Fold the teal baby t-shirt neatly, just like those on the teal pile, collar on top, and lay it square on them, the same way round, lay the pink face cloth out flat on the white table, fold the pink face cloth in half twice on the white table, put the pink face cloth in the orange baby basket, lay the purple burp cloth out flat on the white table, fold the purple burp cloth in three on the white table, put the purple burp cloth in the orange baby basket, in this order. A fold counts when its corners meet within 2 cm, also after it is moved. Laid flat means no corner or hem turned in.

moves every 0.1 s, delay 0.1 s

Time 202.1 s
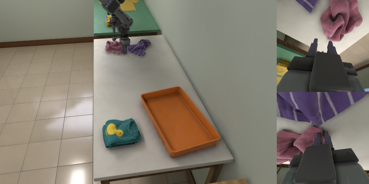C539 R472733669500600500550501413015e456614614 L452704710500600500417500444036e426608774

hold
R499502499500500500497
hold
R500502499500500500497
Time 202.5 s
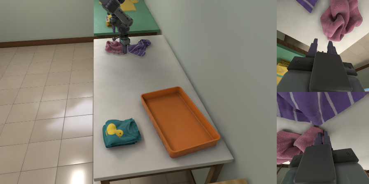C539 R472733669500600500550500413009e456614614 L452704710500600500417500444036e426608774

hold
hold
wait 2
R499500499500500500497
R499498499
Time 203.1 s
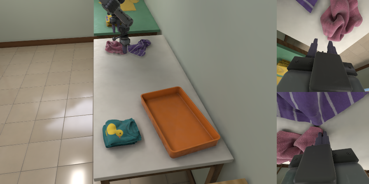C539 R472733669500600500550500413004e456614614 L452704710500600500417500444036e426608774

R499494498
R500489498
R499484498
R497479498e509490488
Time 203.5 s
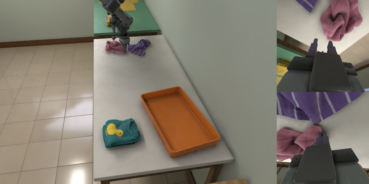C539 R472729668500600500550500413003e457614611 L452704710500600500417500444036e426608774

R495476496
R495474495 L500500500
R494476493
R494478492
